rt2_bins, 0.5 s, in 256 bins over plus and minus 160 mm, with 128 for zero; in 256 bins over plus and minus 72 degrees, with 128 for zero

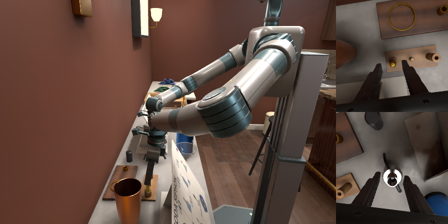R 571 117 81, 0 0 -100, -34 -94 -1, 55. L 527 383 105, 17 3 -98, 18 -98 0, 48. Base. Camera 320 1069 652, 17 -93 -34, -98 -19 2

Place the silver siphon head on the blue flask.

0 128 128 128 128 128 128 255 128 128 128 128 128 128 160 128 128 128
